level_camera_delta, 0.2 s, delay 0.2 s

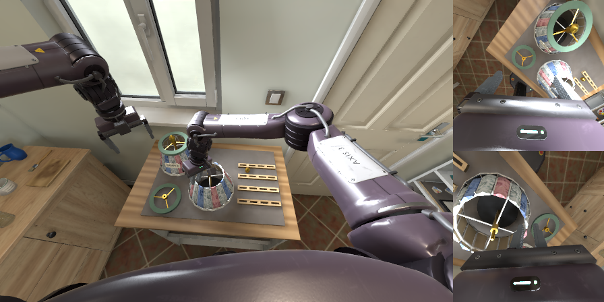R -133 589 310, -21 96 -18, -71 -28 -65, 20. L -331 406 365, 0 100 0, 81 0 58, 110. Base. Camera 806, 0 78 62, 100 0 0

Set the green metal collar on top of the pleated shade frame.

R453486511516449507500 L499500500
